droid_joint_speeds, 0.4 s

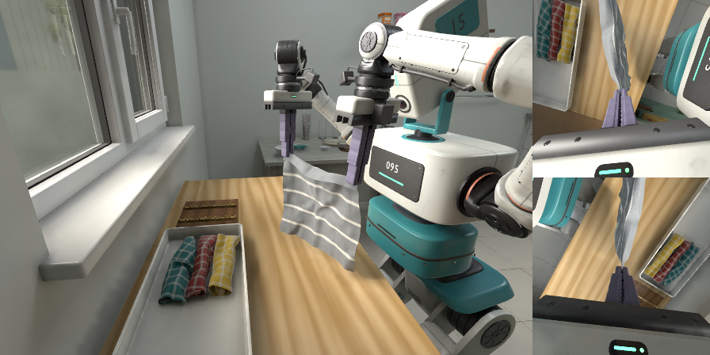R joints 137 34 -98 91 -49 102 -46, 393 -133 276, 3 9 -100, 95 30 6, 2. L joints 143 33 -94 104 -43 98 2, 320 102 275, 7 -5 -100, -95 -29 -6, 2. Torso joints 212. Base. Camera 633 606 485, -22 -91 -34, -97 24 -1

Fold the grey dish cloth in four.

[0.09, -0.10, -0.02, -0.13, 0.07, 0.05, 0.00, 1.00, 0.04, 0.01, 0.03, -0.08, 0.02, 0.12, -0.05, 1.00, 0.001, 0.000, 0.000, 0.000]
